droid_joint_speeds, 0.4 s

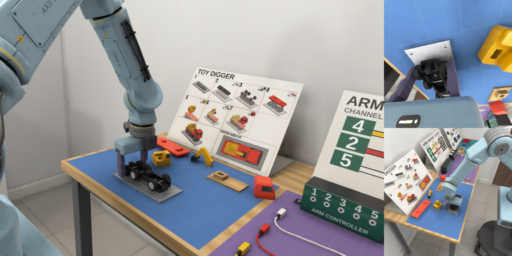R joints -36 47 -18 109 19 33 82, 512 190 26, 0 0 -100, 100 -3 0, 62. Torso joints 505. Camera 27 -361 372, 75 59 -30, 64 -77 7

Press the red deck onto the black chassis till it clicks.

[-0.09, -0.16, -0.15, -0.14, -0.22, 0.38, 0.02, 0.14, 0.000]
